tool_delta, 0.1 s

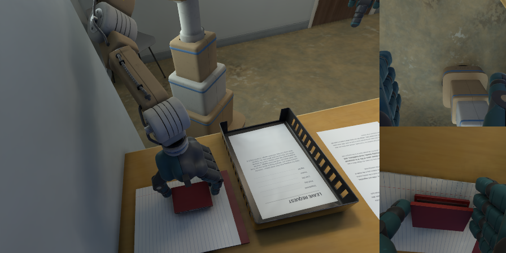R -82 549 282, 2 100 -1, 96 -1 28, 106, tips 0 -69 180, 43 63 183, 14 63 183, -14 63 183, -43 63 183. L 614 375 865, 0 100 0, -58 0 -81, 156, tips 0 97 180, 43 -93 183, 14 -93 183, -14 -93 183, -43 -93 183. Camera 598, -11 73 67, 99 14 0

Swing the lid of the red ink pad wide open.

R488498480501494500498t500501500i500500500m500500500r500500500l500500500 L500500500500500500500
